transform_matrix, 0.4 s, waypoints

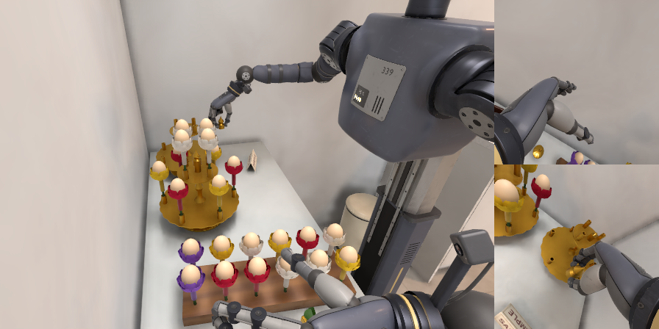R 359 -560 209, 0 0 -100, 100 0 0, 20, tips 15 29 124, 24 64 125, 6 63 126, -10 43 56, -22 42 51. L 478 322 407, 54 -83 -16, -84 -53 -10, 96, tips 15 12 123, 21 -106 124, 4 -106 125, -13 -107 122, -28 -104 102. Base. Camera 554 507 691, -24 -81 -53, -96 26 3
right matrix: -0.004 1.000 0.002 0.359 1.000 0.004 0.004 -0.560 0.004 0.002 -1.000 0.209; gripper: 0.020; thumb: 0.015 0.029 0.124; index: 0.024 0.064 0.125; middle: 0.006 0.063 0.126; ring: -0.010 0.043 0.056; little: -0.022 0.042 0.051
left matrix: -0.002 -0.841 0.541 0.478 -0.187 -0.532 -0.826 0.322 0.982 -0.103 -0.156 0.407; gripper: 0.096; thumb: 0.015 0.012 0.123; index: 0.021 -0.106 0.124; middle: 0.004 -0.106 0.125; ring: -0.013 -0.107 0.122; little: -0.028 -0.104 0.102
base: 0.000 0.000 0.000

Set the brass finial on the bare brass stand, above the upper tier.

right matrix: -0.219 0.976 0.001 0.388 0.976 0.219 0.003 -0.568 0.003 0.002 -1.000 0.229; gripper: 0.006; thumb: 0.016 0.044 0.120; index: 0.023 0.056 0.123; middle: 0.006 0.056 0.122; little: -0.022 0.041 0.052
left matrix: -0.002 -0.841 0.541 0.479 -0.186 -0.532 -0.826 0.322 0.982 -0.103 -0.156 0.407
